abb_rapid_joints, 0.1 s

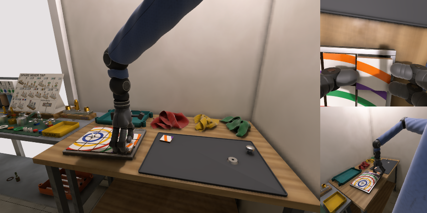R joints 111 32 -123 125 -63 2 -27, 603 -134 41, 1 0 -100, -90 -43 0, 46, tips 0 -35 159, 15 34 160, -15 34 160. Torso joints 634. Base. Camera 225 -571 390, 79 54 -29, 56 -83 -1
MoveAbsJ [110.9,32.0,-123.0,125.3,-62.8,2.0,-26.9], vmax, fine, tool0;
g_MoveTo 46.1;
Set_thumb [0.0,-34.9,158.8];
Set_index [15.2,33.7,159.9];
Set_middle [-15.2,33.6,159.9];
Set_torso [633.5];
Set_base [0.0,0.0,0.0];

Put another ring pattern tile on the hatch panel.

MoveAbsJ [110.9,32.1,-123.0,125.3,-62.7,1.8,-27.2], vmax, fine, tool0;
g_MoveTo 31.0;
Set_thumb [0.0,-30.0,156.8];
Set_index [15.2,30.1,158.9];
Set_middle [-15.2,29.5,158.7];
